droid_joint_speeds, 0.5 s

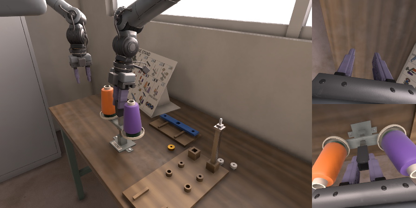R joints 81 4 -115 101 -65 -2 4, 286 14 187, -21 -1 -98, 4 -100 0, 24. L joints 80 77 -122 120 -54 -22 30, 283 382 171, 0 0 -100, 99 -13 0, 42. Torso joints 553. Base. Camera -9 -592 528, 54 70 -46, 80 -61 1

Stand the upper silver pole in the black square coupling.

[0.00, 0.00, 0.00, 0.00, 0.00, 0.00, 0.00, 0.61, 0.00, 0.00, 0.00, 0.00, 0.00, 0.00, 0.00, 0.55, 0.000, 0.000, 0.000, 0.000]
